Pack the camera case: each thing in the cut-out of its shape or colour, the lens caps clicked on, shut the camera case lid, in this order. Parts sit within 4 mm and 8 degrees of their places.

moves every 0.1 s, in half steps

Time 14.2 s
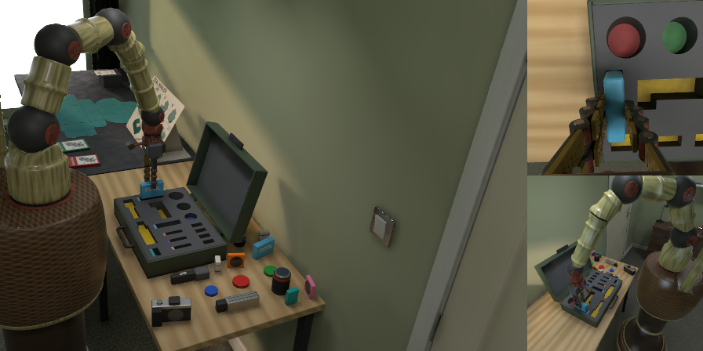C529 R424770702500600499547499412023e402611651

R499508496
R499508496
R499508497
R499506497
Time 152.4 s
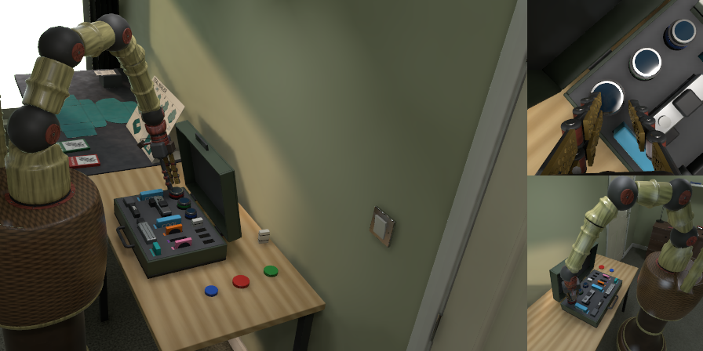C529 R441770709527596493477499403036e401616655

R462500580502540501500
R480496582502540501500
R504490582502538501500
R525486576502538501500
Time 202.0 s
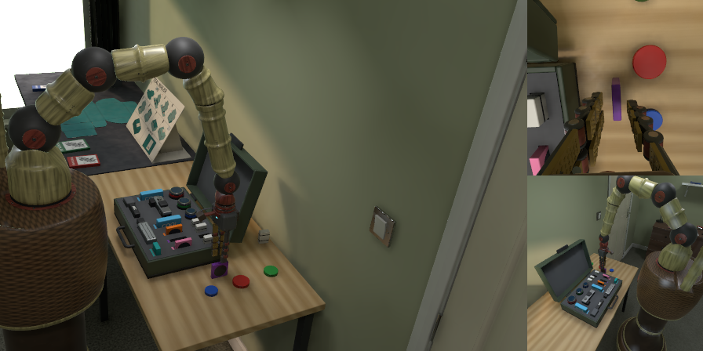C529 R496781614500600500547500412031e460613602

R496546494
R501534498
R498518499
hold
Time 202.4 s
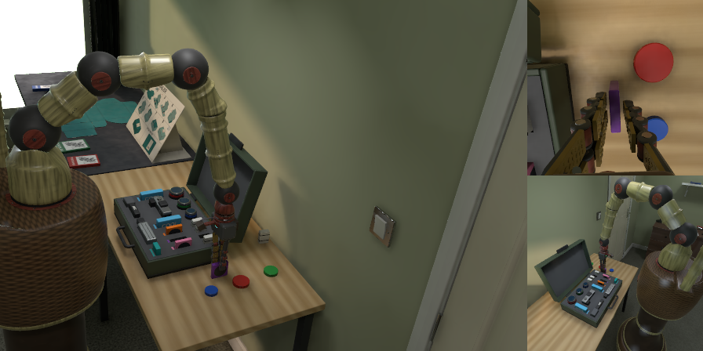C529 R496789613499600500547500412021e463620603

hold
hold
hold
hold
hold
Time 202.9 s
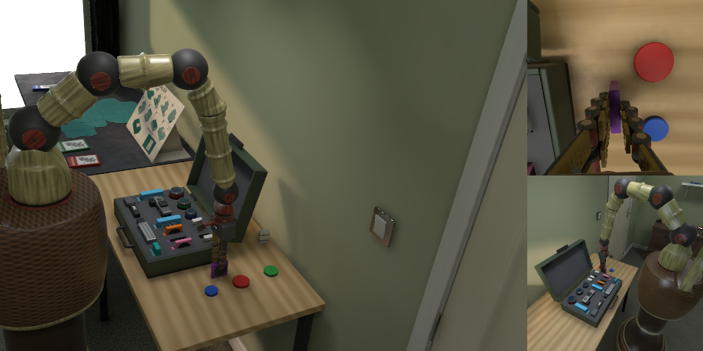C529 R496789613499600500547500412012e463620603

R496476501
R493450502
R482420511
R466406520
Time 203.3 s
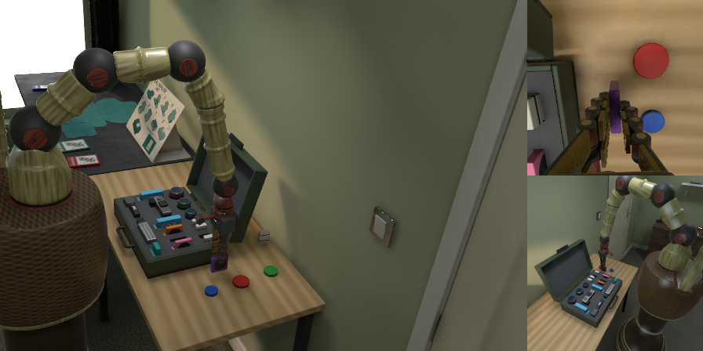C529 R495783614500600500547500412012e459613602

R446408534
R427422545
R414440553
R408454557
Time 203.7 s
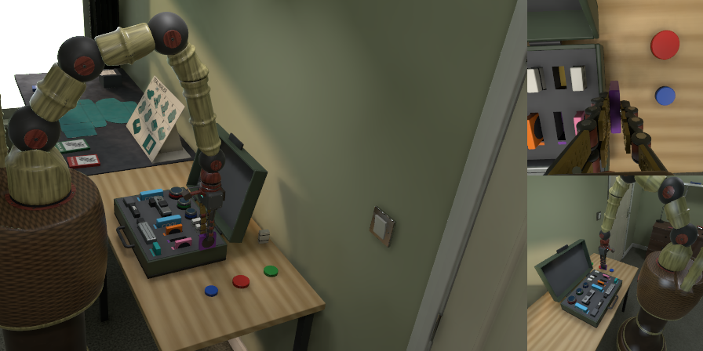C529 R482765622500600500547500412012e447597607

R403468560
R403482560
R414506553
R431528542
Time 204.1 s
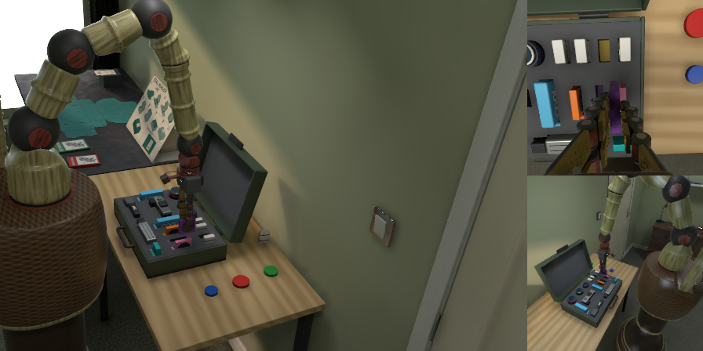C529 R464761634501600499547499412012e436592617

R458544524
R482542509
R496526499
R499508497
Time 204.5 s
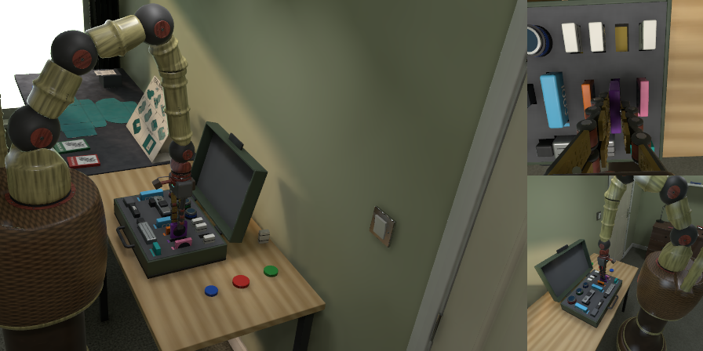C529 R458769638499600499547500412012e437598622

hold
hold
hold
R499498497
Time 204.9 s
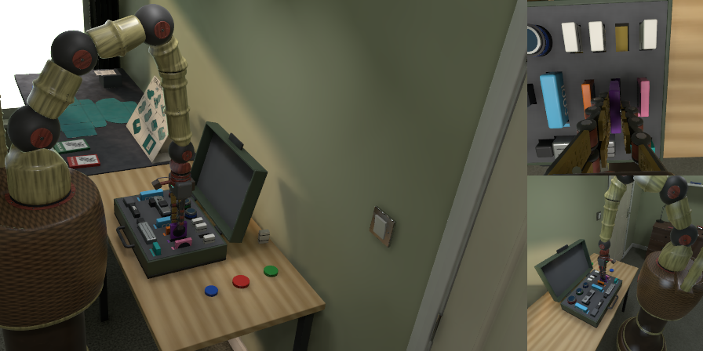C529 R458769638500600500547500412012e437598622

R501498496
hold
hold
hold
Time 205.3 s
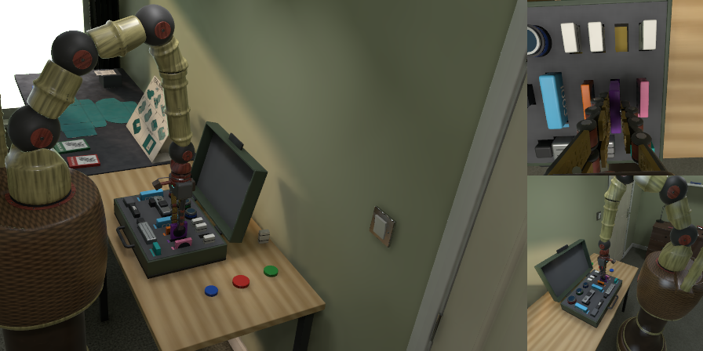C529 R458770638500600500547500412012e437599622

R499498497
R499502496
R498506495
R499508496
R499508496
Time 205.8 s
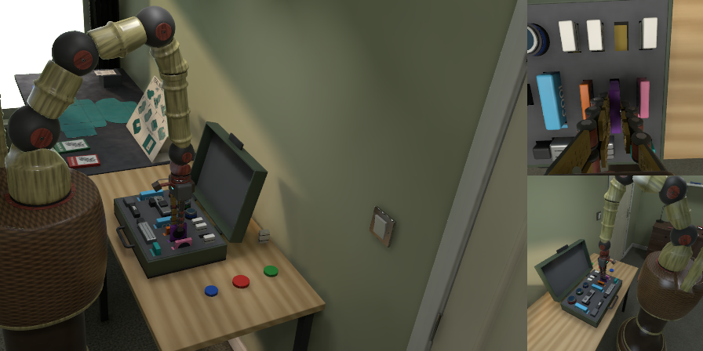C529 R458771638500600500547500412012e438600623

R499508497
R499508497
R499508497
R499508497
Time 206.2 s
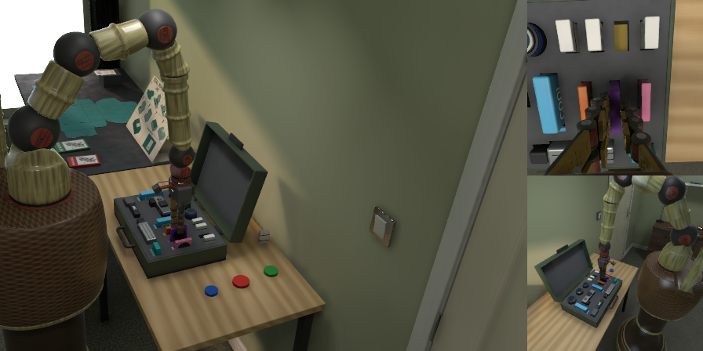C529 R458773638500600500547500412012e439602623

R499510497
R501510498
R501508496
R501508498
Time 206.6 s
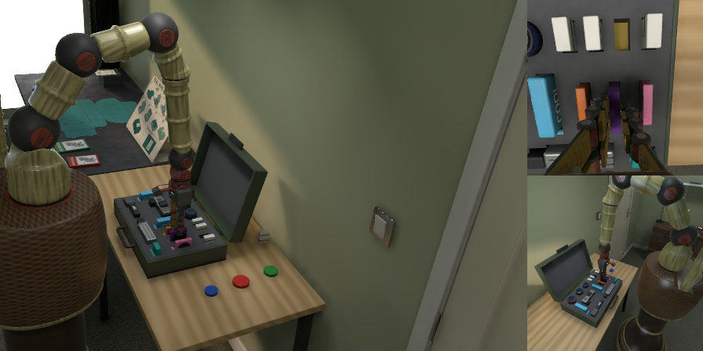C529 R458776637499600500547500412012e440604624

R499508497
R499508497
R499508497
R499508497502500501510
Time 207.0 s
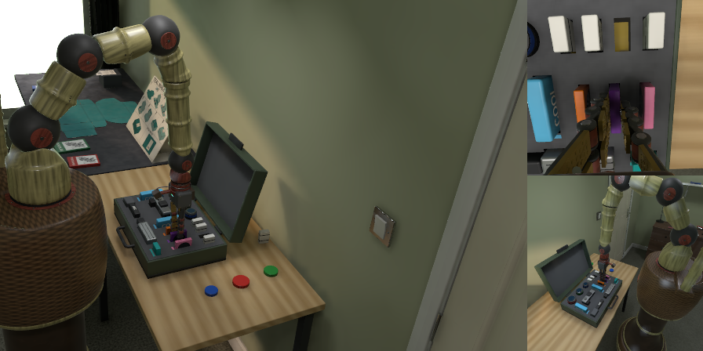C529 R458778638500600500547500412012e441606625

R499506496502500501509
R499502496
hold
hold
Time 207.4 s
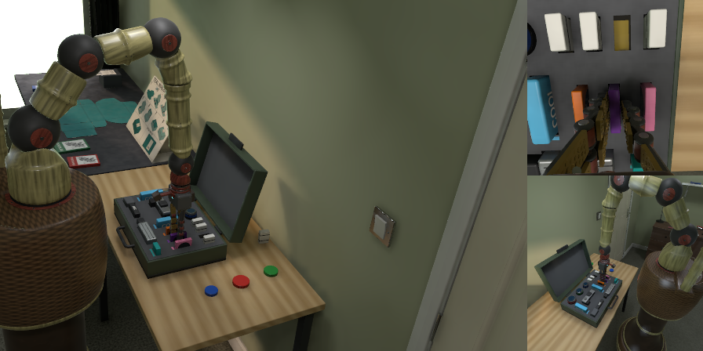C529 R458780637499600500547501412019e441607625

hold
hold
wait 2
R499478497
R501458496500500500535
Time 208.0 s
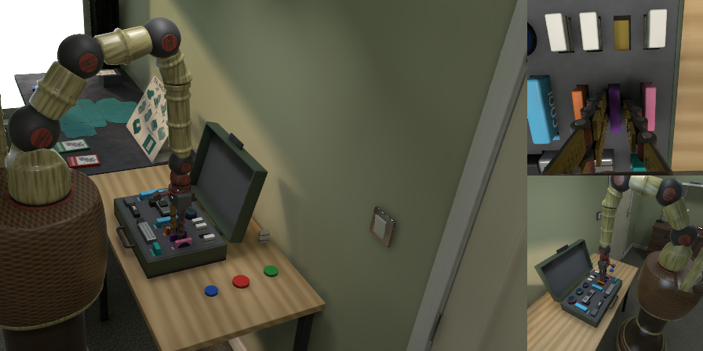C529 R458779637499600500547501412021e441606624

R514454490501496498500
R529466476501490498500
R557474458504480495500
R575478441504472493500
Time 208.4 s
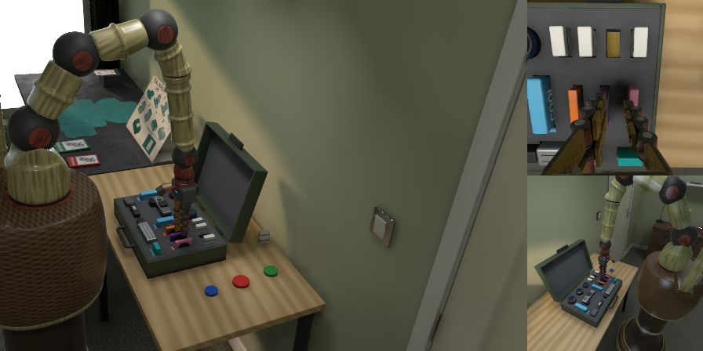C529 R462772635501600501551501414022e441600618

R582478433505466491500e534494433
R578480438507464492500
R579482455508462490500
R581486473508462490500
